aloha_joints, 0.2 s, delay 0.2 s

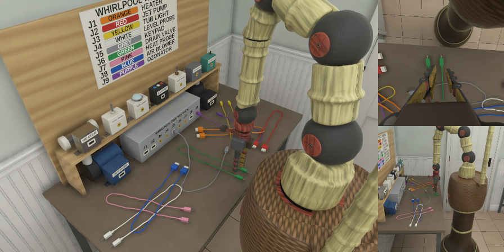R joints 42 18 49 113 5 0 141, 276 -225 914, 0 0 -100, 15 99 0, 27. Torso joints 412. Base. Camera 147 568 1777, 31 -70 -64, -92 -40 -1
[0.741, 0.307, 0.860, 1.976, 0.081, -0.004, 2.469, 0.20, 0.412, 0.000, 0.000, 0.000]

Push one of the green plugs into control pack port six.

[0.750, 0.347, 0.879, 1.966, 0.037, -0.054, 2.534, 0.20, 0.412, 0.000, 0.000, 0.000]
